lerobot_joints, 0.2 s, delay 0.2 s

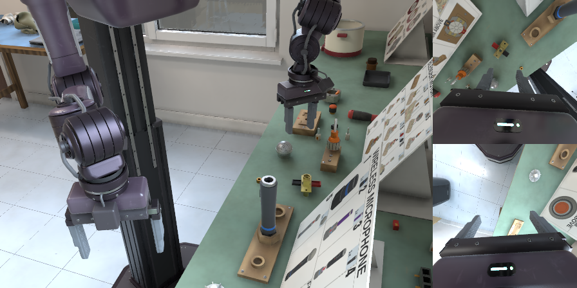R joints -5 -7 23 112 -16 -105 32, 392 -319 1011, 0 0 -100, 64 76 0, 110. L joints 81 58 -123 118 -55 -22 -59, 324 240 971, 0 -1 -100, -39 -92 1, 50. Torso joints 946. Base. Camera 867 -514 1491, -64 56 -52, 68 73 -6
{"right_j1.pos": -5.3, "right_j2.pos": -7.2, "right_j3.pos": 22.7, "right_j4.pos": 112.5, "right_j5.pos": -16.1, "right_j6.pos": -105.4, "right_j7.pos": 32.3, "right_grip.pos": 100, "left_j1.pos": 81.2, "left_j2.pos": 58.2, "left_j3.pos": -122.6, "left_j4.pos": 117.7, "left_j5.pos": -54.8, "left_j6.pos": -21.6, "left_j7.pos": -59.0, "left_grip.pos": 46, "t1.pos": 945.7, "forward.pos": 0.0, "left.pos": 0.0, "turn_left.pos": 0.0}

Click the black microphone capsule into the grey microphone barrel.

{"right_j1.pos": -5.2, "right_j2.pos": -7.1, "right_j3.pos": 22.6, "right_j4.pos": 112.3, "right_j5.pos": -16.1, "right_j6.pos": -105.3, "right_j7.pos": 32.4, "right_grip.pos": 100, "left_j1.pos": 77.1, "left_j2.pos": 77.8, "left_j3.pos": -121.8, "left_j4.pos": 118.2, "left_j5.pos": -50.3, "left_j6.pos": -21.8, "left_j7.pos": -40.4, "left_grip.pos": 43, "t1.pos": 945.7, "forward.pos": -0.2, "left.pos": 0.0, "turn_left.pos": 0.0}
